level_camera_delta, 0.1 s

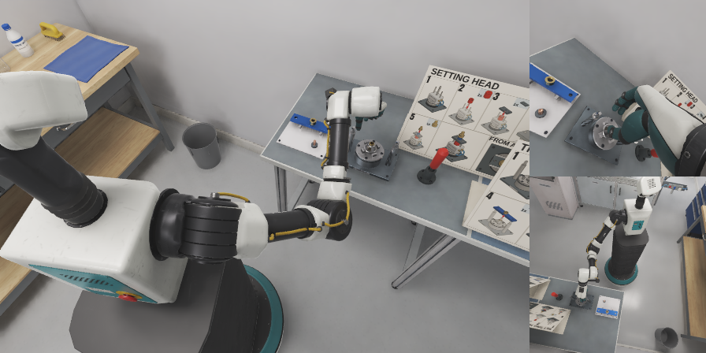R 258 737 683, 3 100 5, 48 -5 87, 30, tips 15 25 125, 23 70 126, 6 70 126, -10 40 66, -21 39 59. Base. Camera 928, -6 83 55, 100 8 0

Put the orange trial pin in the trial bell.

R446506512506500497493t500504499i500498499m500498499r500500499l501500500
